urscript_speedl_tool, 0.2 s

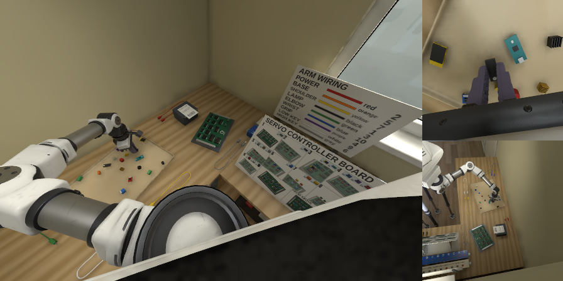R -413 645 393, 0 100 0, 29 0 -96, 13. Base. Head -15 55. Camera 688, 0 82 57, 100 0 0

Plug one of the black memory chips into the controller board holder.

speedl(in_tool([-0.002, 0.000, -0.006, 0.00, 0.00, 0.00]), a=5)
rq_move(255)
set_base([0.000, 0.000, 0.00])
set_head([0.00, 0.00])
